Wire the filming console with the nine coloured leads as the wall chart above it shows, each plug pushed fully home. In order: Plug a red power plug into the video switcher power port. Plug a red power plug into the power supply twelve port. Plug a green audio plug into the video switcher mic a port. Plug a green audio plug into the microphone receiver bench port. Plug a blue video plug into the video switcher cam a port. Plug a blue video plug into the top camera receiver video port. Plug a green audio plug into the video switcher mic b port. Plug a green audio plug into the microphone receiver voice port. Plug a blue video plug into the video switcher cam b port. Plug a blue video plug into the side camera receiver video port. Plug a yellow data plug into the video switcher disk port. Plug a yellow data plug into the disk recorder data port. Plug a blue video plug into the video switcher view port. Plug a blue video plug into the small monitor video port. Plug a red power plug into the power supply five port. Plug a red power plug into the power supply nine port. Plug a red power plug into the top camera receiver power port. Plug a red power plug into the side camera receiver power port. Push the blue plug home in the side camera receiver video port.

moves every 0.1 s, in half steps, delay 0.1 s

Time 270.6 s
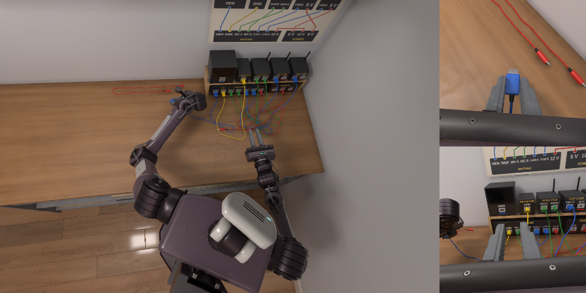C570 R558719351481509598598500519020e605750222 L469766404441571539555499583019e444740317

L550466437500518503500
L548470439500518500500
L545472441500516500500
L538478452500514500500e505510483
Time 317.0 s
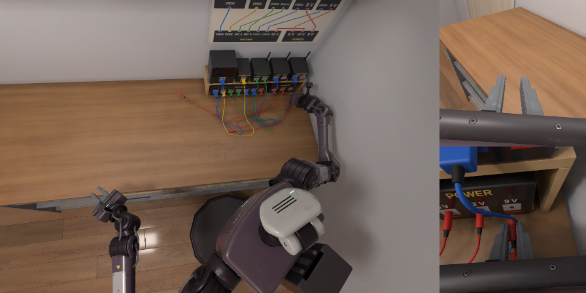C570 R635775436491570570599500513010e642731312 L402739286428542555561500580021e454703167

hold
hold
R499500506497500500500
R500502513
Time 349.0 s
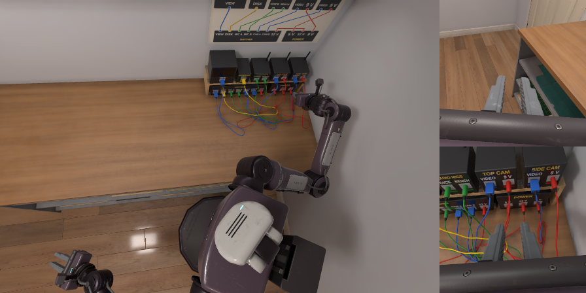C570 R622729408491571570599500513028e618712297 L378739227413542527530500595021e467703133

R540510573e502488567
R521514581502502499500e493504577
R506524575e486512570
R499532560e482518558
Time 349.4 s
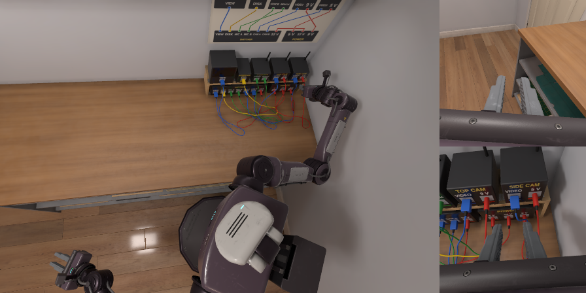C570 R630732424491571570599500513028e617711312 L378739227413542527530500595021e467703133

R497528541e483518539
R497522525
R500512510
R500502500
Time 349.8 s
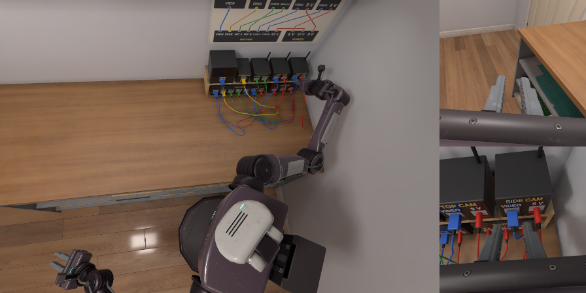C570 R629739432491571570599500513028e614713318 L378739227413542527530500595021e467703133

hold
hold
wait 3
R500496497
hold
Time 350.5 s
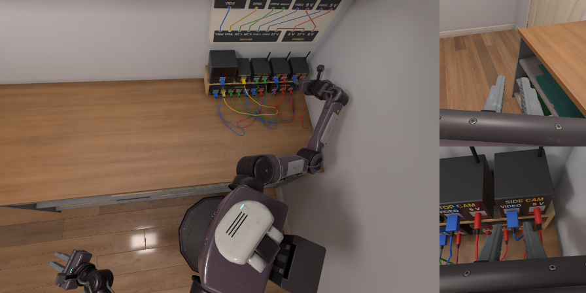C570 R629739432491571570599500512028e614713317 L378739227413542527530500596021e467703133

hold
hold
R498520517e492508516
R495538532498500501500e480520536
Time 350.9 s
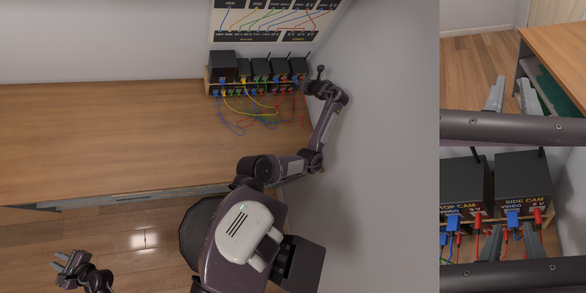C570 R629740434491571570599500513028e613714319 L378739227413542527530500596021e467703133

R495538532e481518533
R496526524
R500512513
R499504506
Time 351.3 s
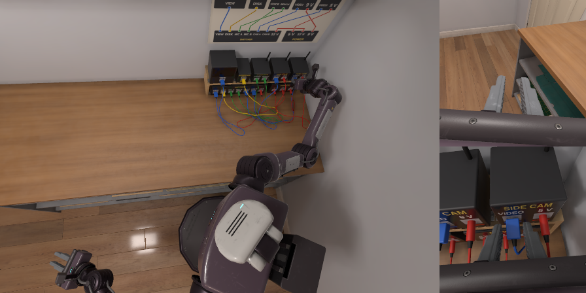C570 R628746440491571570599500513028e611716324 L378739227413542527530500596021e467703133

R500502500
hold
hold
R502498499500500500471
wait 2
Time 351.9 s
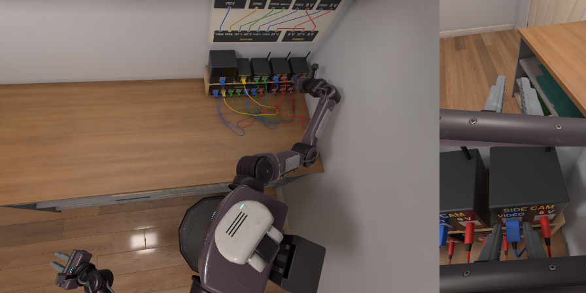C570 R628747440491571570599500513028e610716325 L378739227413542527530500596021e467703133

hold
hold
hold
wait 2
R500496497492500499500
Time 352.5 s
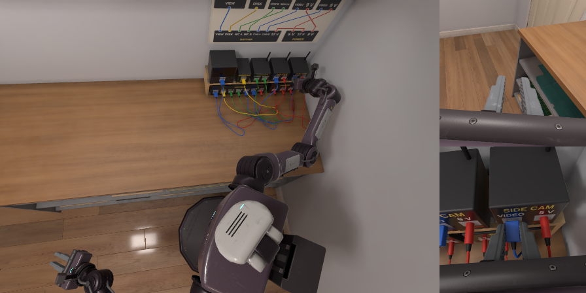C570 R628747440491571570599500513018e610716325 L378739227413542527530500596021e467703133

R500494497484500500500
R499496506489500499500
R498498514e491494525
R500498516
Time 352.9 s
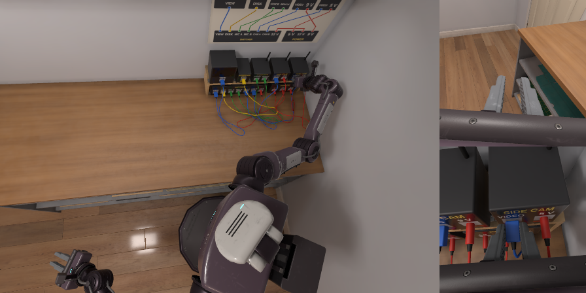C570 R628747440492577563599501513018e610711330 L377739227413542527530500595021e467703133

R499498511503500500500
R501498502
R501496494e497516492
R502496493e496514495
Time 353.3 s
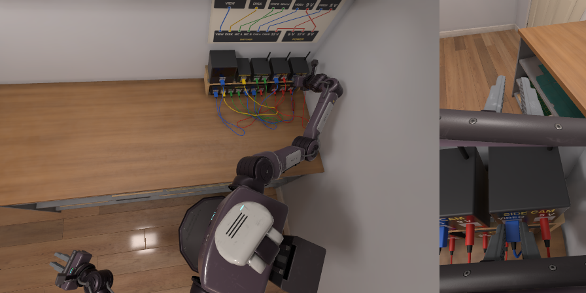C570 R628747441491577563599501513018e610712330 L378739227413542527530500596021e467703133

hold
hold
R501496494500500500510
hold
hold
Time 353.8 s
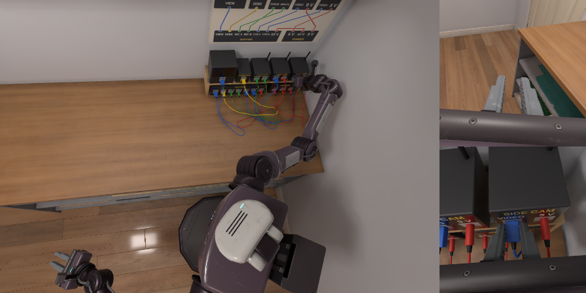C570 R628747441492577564599500513018e610713330 L378739227413542527530500596021e467703133

R501496494
hold
hold
R502498499
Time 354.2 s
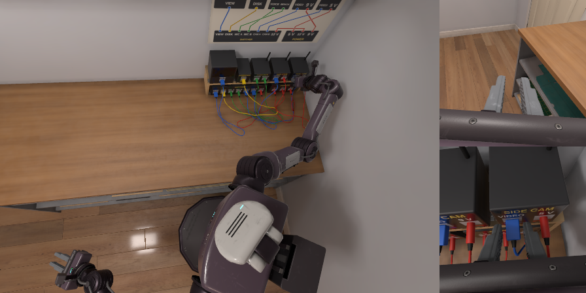C570 R628746440492577564599500513028e610713329 L377739227413542527530500596021e467703133

R504488492
R508476481
R507464467
R500456454500498500500
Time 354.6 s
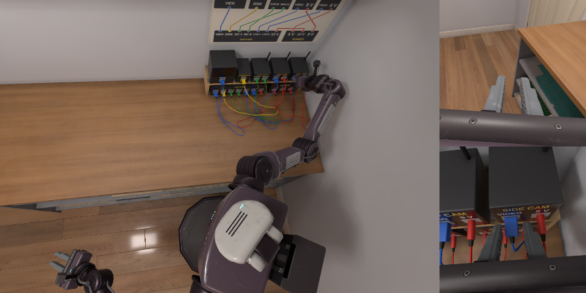C570 R629742436492577564599500513028e611712327 L378739227413542527530500596021e467703133

R481462441500492500500
R462472430500486500500e513512449
R447488427497484500500e517506435
R437498427497484500500e518500429
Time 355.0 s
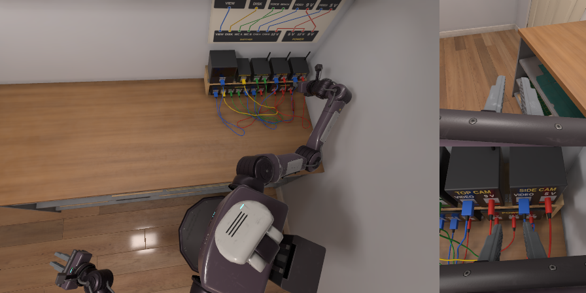C570 R622736422487577562598500521028e614714316 L378739227413542527530500596021e467703133

R432506431497484500500e512502429
R432510434497484500500e512492429
R435512437498484501500e509490431
R440510440498486501500e500502446
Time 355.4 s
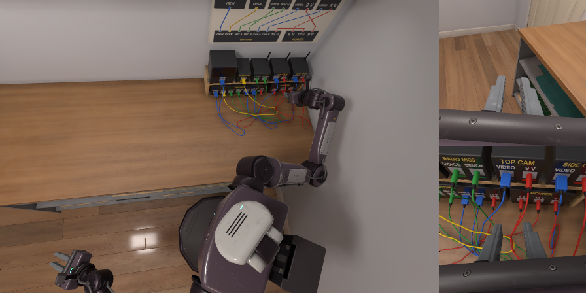C570 R607738408481578560595499531028e617713301 L377739227413542527530500596021e467703133

R450510450498488501500e499500457
R461508464498490501500e503490465
R479504481e504488479
hold
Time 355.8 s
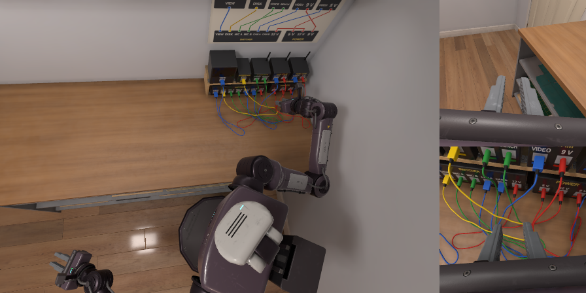C570 R599739400477579557593499537028e617712293 L377739227413542527530500596021e467703133

hold
hold
hold
hold
